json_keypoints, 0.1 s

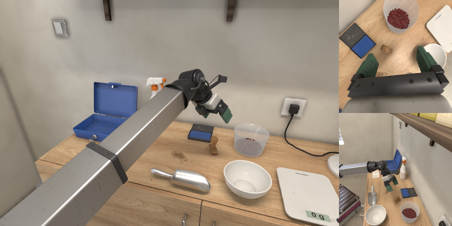R 363 -976 198, -7 -60 -80, -96 -17 21, 94. Camera -162 -505 551, 79 -41 -45, -46 -89 -1
{"arm": {"points": [371.2, -903.9, 293.0, 417.5, -966.6, 185.4, 307.7, -985.6, 209.7]}}

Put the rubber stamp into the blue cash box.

{"arm": {"points": [398.8, -887.0, 264.5, 439.7, -962.5, 163.2, 327.6, -964.6, 183.6]}}
